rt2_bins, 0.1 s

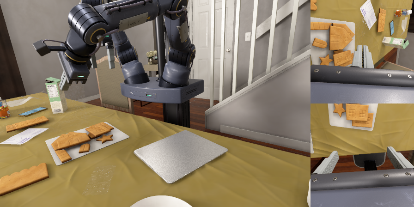R 441 63 261, 0 0 -100, 0 -100 0, 110. L 638 134 223, 7 -73 -68, -19 -68 71, 2. Camera 883 708 312, -72 -63 -29, -63 77 -7

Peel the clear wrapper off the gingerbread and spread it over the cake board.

0 128 128 128 128 128 128 0 128 128 128 128 128 128 255
